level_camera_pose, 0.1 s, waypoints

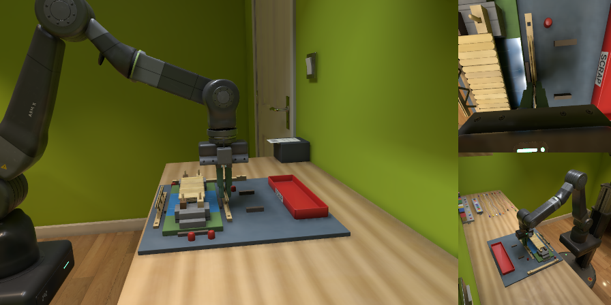R -21 252 745, 0 100 0, 99 0 11, 5. Base. Camera 1148, -1 21 98, 100 4 0
R495563436500600500599500511005 B500500500

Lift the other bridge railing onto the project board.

R495563436500600500599500511021 B500499499
